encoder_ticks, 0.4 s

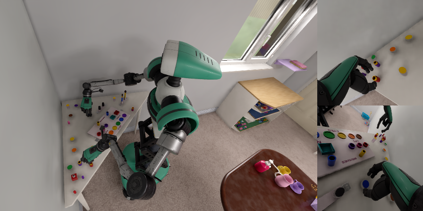R joints 39 29 -34 51 80 -78 -93, 501 -244 41, -1 0 -100, 1 100 0, 40, tips 15 19 124, 24 74 125, 6 74 125, -10 40 66, -21 39 60. L joints 52 48 -88 112 15 -75 95, 434 156 84, 2 1 -100, -96 -29 -2, 34, tips 15 -23 124, 24 -72 126, 7 -72 125, -10 -41 66, -21 -39 60. Torso joints 355. Base. Camera 292 571 1019, -28 -66 -70, -96 16 23
2497,2383,1664,2628,2963,1158,986,40,15,19,124,24,74,125,6,74,125,-10,40,66,-21,39,60,2635,2596,1050,3318,2214,1195,3134,34,15,-23,124,24,-72,126,7,-72,125,-10,-41,66,-21,-39,60,355,0,0,2048

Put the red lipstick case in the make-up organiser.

2502,2375,1662,2604,2959,1166,971,41,15,19,124,24,74,125,6,74,125,-10,40,66,-21,39,60,2614,2597,1052,3280,2198,1217,3153,35,15,-22,125,24,-72,126,7,-72,125,-10,-41,66,-21,-39,60,355,0,0,2048
